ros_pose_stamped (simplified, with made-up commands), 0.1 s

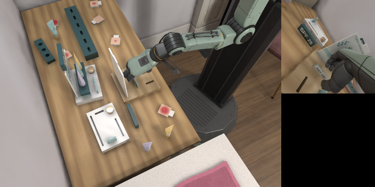R 475 -198 75, -9 -37 -92, 96 -29 3, 45, tips 19 24 148, 31 88 150, 8 88 149, -13 49 79. Base. Camera 852 240 934, -33 -35 -88, -74 68 0
pose: {position: {x: 0.4747, y: -0.1976, z: 0.0746}, orientation: {x: 0.789, y: 0.582, z: -0.149, w: 0.126}}
gripper: {position: 0.0454}
thumb: {thumb_x: 0.0190, thumb_y: 0.0236, thumb_z: 0.1482}
index: {index_x: 0.0310, index_y: 0.0882, index_z: 0.1500}
middle: {middle_x: 0.0082, middle_y: 0.0880, middle_z: 0.1495}
ring: {ring_x: -0.0134, ring_y: 0.0486, ring_z: 0.0793}
base: {forward: 0.0000, left: 0.0000, turn_left: 0.000}

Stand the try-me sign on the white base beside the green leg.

pose: {position: {x: 0.4747, y: -0.1976, z: 0.0725}, orientation: {x: 0.789, y: 0.582, z: -0.149, w: 0.126}}
gripper: {position: 0.0400}
thumb: {thumb_x: 0.0190, thumb_y: 0.0276, thumb_z: 0.1482}
index: {index_x: 0.0310, index_y: 0.0832, index_z: 0.1500}
middle: {middle_x: 0.0082, middle_y: 0.0840, middle_z: 0.1495}
ring: {ring_x: -0.0133, ring_y: 0.0485, ring_z: 0.0787}
